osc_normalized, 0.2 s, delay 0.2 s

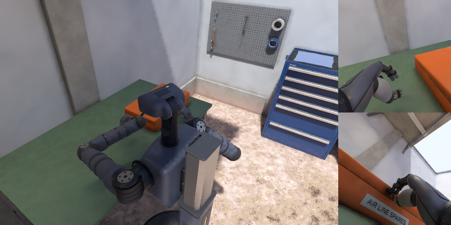R 413 -513 876, 97 -4 -26, 26 0 97, 5, tips 16 47 123, 23 67 125, 6 67 125, -10 43 55, -22 42 51. L 514 -170 913, 36 -37 -86, -93 -24 -28, 30, tips 15 -24 124, 24 -69 125, 7 -70 125, -10 -40 66, -21 -39 59. Base. Camera -388 546 1803, 51 -63 -58, -77 -63 1

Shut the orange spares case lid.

[0.000, 0.000, 0.000, 0.000, 0.000, 0.000, 0.85, 0.000, -0.064, 0.019, 0.000, 0.027, 0.001, 0.000, 0.020, 0.001, 0.000, 0.000, 0.000, 0.000, 0.000, 0.000, 0.000, 0.000, 0.000, 0.000, 0.000, 0.000, -0.61, 0.000, 0.106, 0.000, 0.000, -0.108, 0.001, 0.000, -0.103, 0.001, 0.000, 0.000, 0.000, 0.000, 0.000, 0.000, 0.000, 0.000, 0.000]
